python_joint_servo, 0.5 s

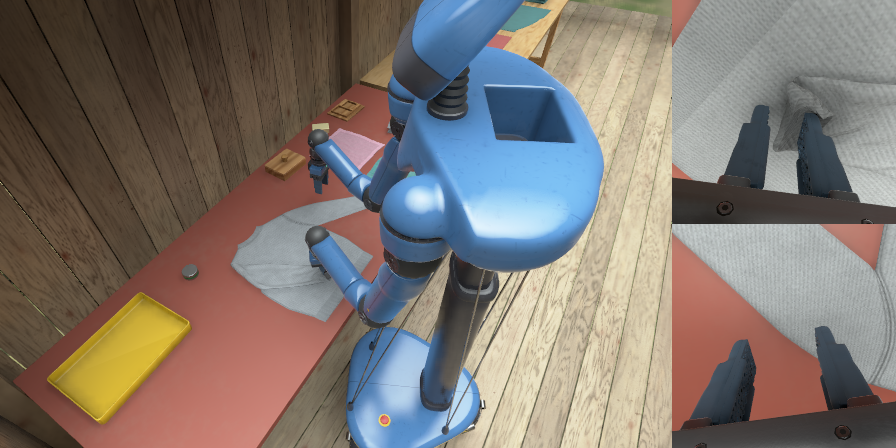R joints 43 12 98 0 -110 -28, 386 -504 913, 0 0 -100, 27 96 0, 49. L joints -52 10 84 11 -88 -29, 318 -159 830, -10 -20 -98, 98 15 -13, 25. Torso joints 748. Base. Camera 147 762 2055, 10 -68 -73, -99 -11 -3
right.servo_j([0.756, 0.202, 1.712, 0.001, -1.913, -0.481])
right.gripper.move(0.049)
left.servo_j([-0.905, 0.176, 1.467, 0.199, -1.544, -0.502])
left.gripper.move(0.025)
torso.move(0.748)
base.move(0.000, 0.000, 0.000)

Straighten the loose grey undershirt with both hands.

left.servo_j([-0.915, 0.101, 1.731, 0.147, -1.698, -0.240])
left.gripper.move(0.040)
